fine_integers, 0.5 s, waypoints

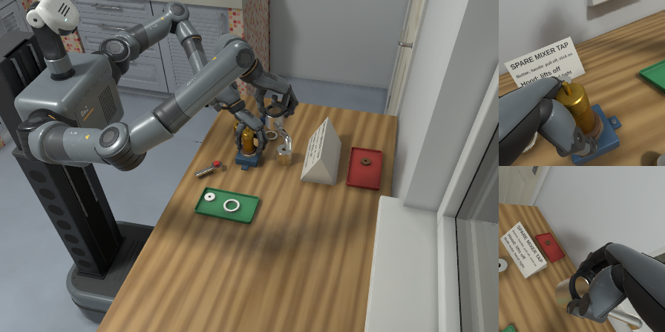R 675 -3 361, 4 -9 -100, 94 34 1, 43, tips 17 15 124, 26 74 125, 6 74 125, -14 43 57. L 550 178 53, -2 -34 -94, -100 7 0, 54, tips 17 -10 124, 27 -81 125, 6 -81 125, -13 -40 66. Base. Camera 846 -934 1077, -19 69 -70, 97 22 -4
67486,-293,36132,17551,25054,-745,4254,1678,1536,12363,2604,7441,12453,560,7438,12470,-1354,4277,5679,55026,17778,5315,19497,-21016,3444,5426,1690,-1035,12385,2664,-8081,12466,560,-8140,12510,-1309,-3999,6634,0,0,0

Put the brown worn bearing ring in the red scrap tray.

67451,-300,36205,17537,25034,-764,2760,2362,6665,10217,2410,4501,11534,560,4701,11319,-1341,4239,5677,54986,17741,5381,19498,-21039,3441,3267,1725,-1905,12337,2619,-7456,12423,560,-7337,12385,-1317,-4048,6539,4,0,-1
